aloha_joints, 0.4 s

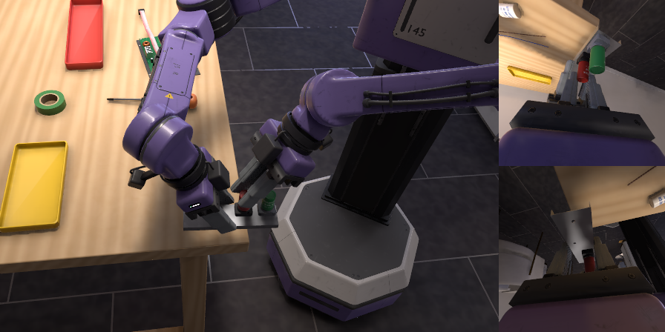R joints 65 43 118 69 57 119 44, 557 -240 86, -24 41 -88, -87 -50 0, 43. L joints 105 -11 65 73 72 50 -140, 536 -217 130, 44 -38 -82, 65 76 -1, 20. Torso joints 730. Camera 942 -84 711, -61 -20 -77, -41 91 9
[1.840, -0.199, 1.137, 1.266, 1.254, 0.875, -2.449, 0.21, 1.143, 0.746, 2.055, 1.213, 0.997, 2.084, 0.767, 0.46, 0.730]

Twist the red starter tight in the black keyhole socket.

[1.748, -0.110, 1.220, 1.238, 1.454, 0.806, -3.002, 0.18, 1.144, 0.746, 2.055, 1.212, 0.999, 2.086, 0.764, 0.35, 0.730]
